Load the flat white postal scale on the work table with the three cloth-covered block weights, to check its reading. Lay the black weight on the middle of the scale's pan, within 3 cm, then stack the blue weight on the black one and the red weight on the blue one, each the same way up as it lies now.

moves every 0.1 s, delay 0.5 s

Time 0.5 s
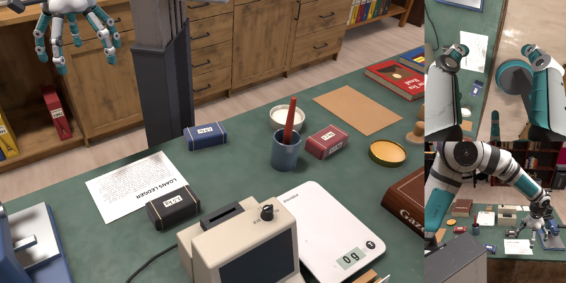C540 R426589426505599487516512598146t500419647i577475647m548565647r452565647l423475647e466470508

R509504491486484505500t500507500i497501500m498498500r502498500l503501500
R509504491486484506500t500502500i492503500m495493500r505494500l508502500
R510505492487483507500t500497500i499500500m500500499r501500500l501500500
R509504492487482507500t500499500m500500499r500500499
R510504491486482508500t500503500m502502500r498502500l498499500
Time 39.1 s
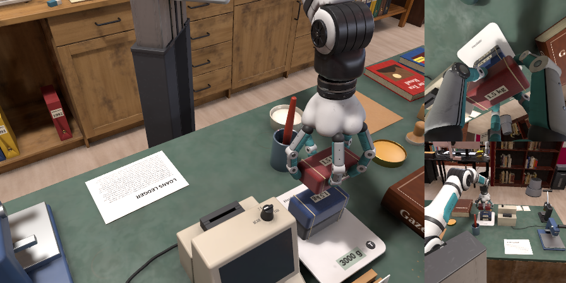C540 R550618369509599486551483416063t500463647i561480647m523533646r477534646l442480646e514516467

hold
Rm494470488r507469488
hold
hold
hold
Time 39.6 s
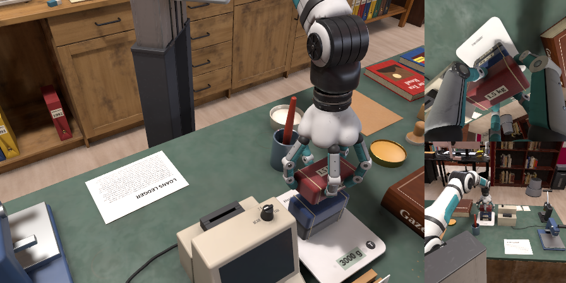C540 R549622367509598485551482416063t500463647i561480647m523533646r477534646l442480646e514519466

R499493503
Rm495469489r506469488l538512491
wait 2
R499498501501500500500
R500503501
R500507500501499500500i461513492m496469488r505470488
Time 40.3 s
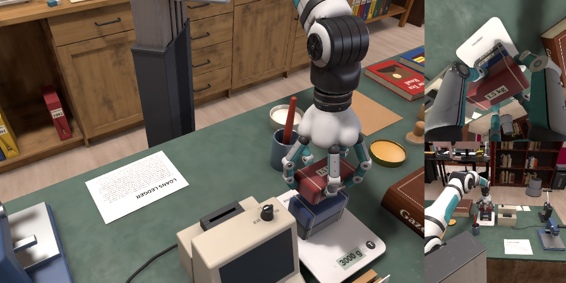C540 R549622367509598485551483416063t500463647i561480647m523533646r476533646l442480646e514519466

R500507501501499500500
R499505501
R499503501
R499500501
R499498502500501501500t500527487m497469488r504469488
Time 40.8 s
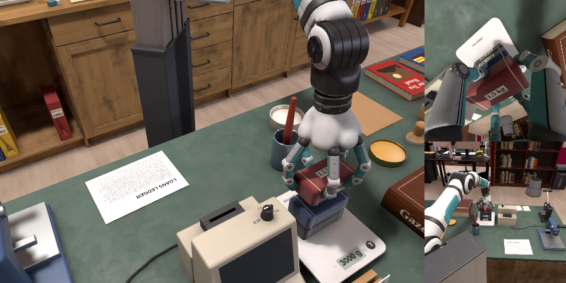C540 R549623367509599486551484415063t500463647i561479647m523533646r476533646l442480647e514521466

R499496502
hold
hold
Rt500488499i510497499m507509501r493509501l489496499
Rt500486499i514496498m508510501r492511501l486496498
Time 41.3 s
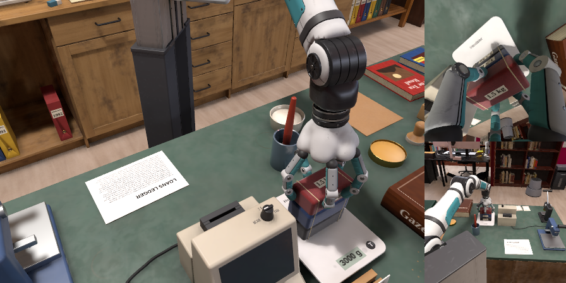C540 R549629367509599487552484416063t500463647i561479647m523533646r476533646l442480647e514526464

Rt500485500i514496498m508511502r492511502
R499504503t500485500i511497499m507511501r493511501l489497499
Rt500495500i504499500m506509499r494508499l496499500
Rt500501500i502500501m504505498r497505498l498500501
Rt500505501r499502499l499500502
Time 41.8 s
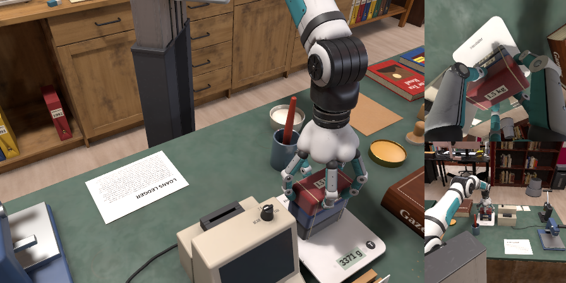C540 R549629367508599487551485415064t500462646i562479647m524533647r476534646l441479647e515526464

Ri500501501l498500501
hold
Rr500499500l499500500
hold
Rm499500500
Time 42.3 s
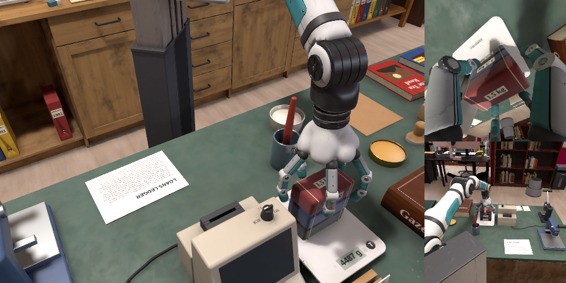C540 R549630367508599487551485415100t500445646i576475646m535548647r465548647l427475645e515527464

R499497501t500489500i483505500m501502500r498502500l516505500
R499488502499500499500t500485500i486504500m503505500r496505500l513504500
R500478503498499498500t500484500i493502500m506508501r494508500l507502500
R500470506496499495500t500487499i504499500m507509500r494509500l496499500
R501468510493499491500t500489500i509497500m507509500r493510500l491497500
R501470513491498488500t500488500i510497500m507509500r493510500l489497500
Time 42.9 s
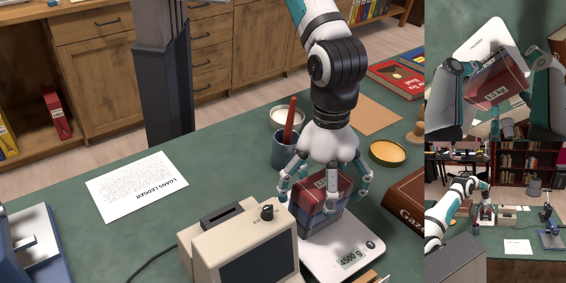C540 R549630367508599487551485415098t500449647i576475647m535548646r465548647l424475646e515527464

R501475515490498486500t500489500i511496500m507509500r493509500l489497500
R502480517489499486500t500489500i511496500m507509500r493509500l489497500
R501483519489500486500t500491500i511497500m506509500r494509500l490497500
R499485519490500488500i507498500
R497487518492500490500t500496500m502503500
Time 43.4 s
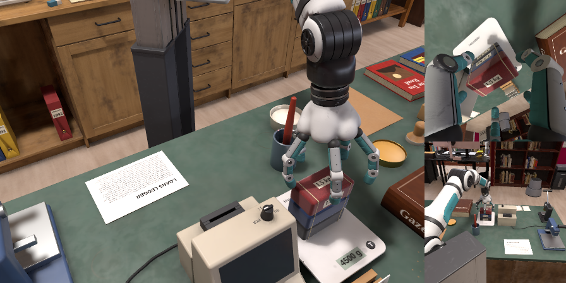C540 R550619369516597481551476417128t500428647i568478647m542558647r458558647l432478647e512512468

R493490515493500490500
R486491511493500490500t500499500
R480491507493499490500
R476492502493499491500
R475494496494499493500
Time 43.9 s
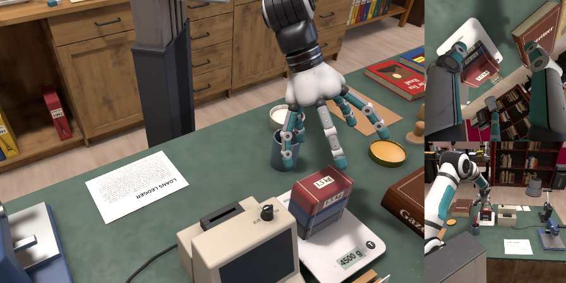C540 R551608377539584463542448426158t500412647i585472647m553572647r447573647l415473647e506493478

R478496494495499496500
R483497494
R491498497
hold
hold
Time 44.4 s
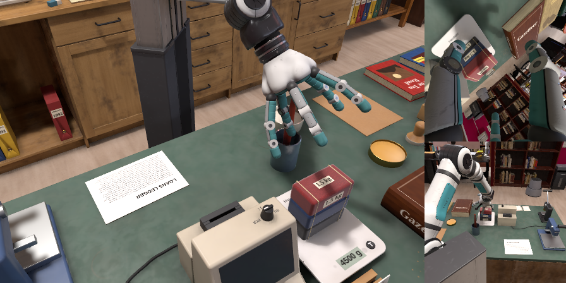C540 R543603381553571454531433433158t500410647i586472647m553573647r447573647l415472647e498487482

hold
hold
hold
R500499501
hold
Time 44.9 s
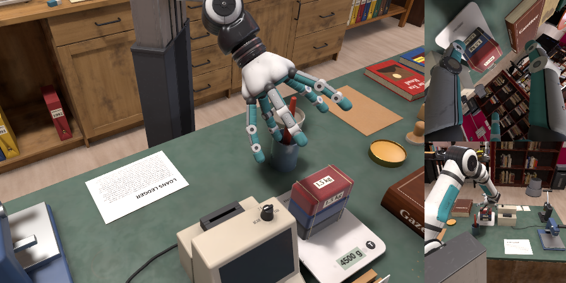C540 R536602378556567451530429436158t500410647i586472647m553573647r447573647l415472647e494488480

hold
hold
R500499501
hold
hold
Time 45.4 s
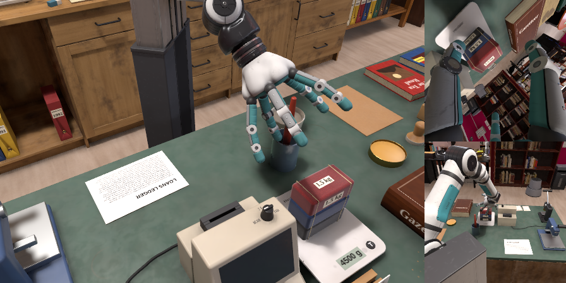C540 R536602378556567451530429436158t500410647i586472647m553573647r447573647l415472647e494488480

hold
hold
hold
hold
hold
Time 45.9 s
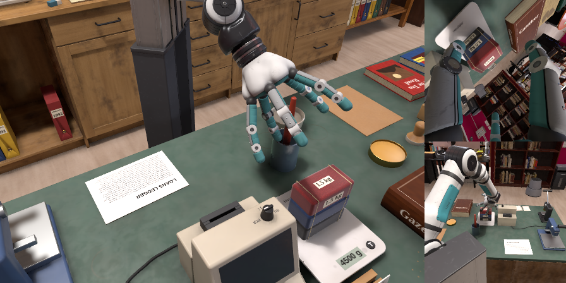C540 R536602378556567451530429436158t500410647i586472647m553573647r447573647l415472647e494488480

done
